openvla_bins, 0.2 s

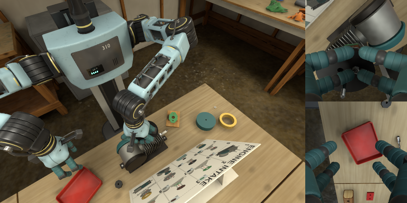R -273 199 511, 7 60 79, 54 64 -54, 54, tips 18 -35 131, 19 35 131, -19 34 131, -19 -35 131. L -46 142 580, 7 60 80, -99 -6 13, 5, tips 19 11 109, 19 -10 109, -19 -10 109, -19 9 109. Base. Camera 723, -7 -60 -79

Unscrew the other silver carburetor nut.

128 128 128 128 128 128 123 128 128 128 128 128 128 128 128 128 128 128 128 123 126 131 135 181 197 16 128 128 128 128 128 128 128 128 128 128 128 128 128 128 128
